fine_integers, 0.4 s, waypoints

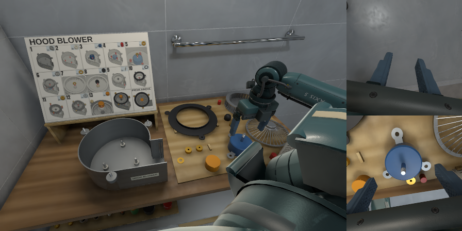R 232 -508 919, 0 0 -100, -46 -89 0, 101. L -144 375 396, -42 -10 -90, -75 59 29, 41. Base. Head -40 40. Camera 95 -54 1313, 59 -49 -64, -64 -77 0
23164,-50784,91892,-30503,7394,-52,10148,-14425,37524,39572,12383,-24023,-1557,4098,0,0,0,-6903,6966

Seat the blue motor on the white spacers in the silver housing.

23255,-50683,84466,-30515,7414,-46,10148,-14417,37523,39573,12383,-24024,-1556,4098,-19,6,-1,-6894,6965
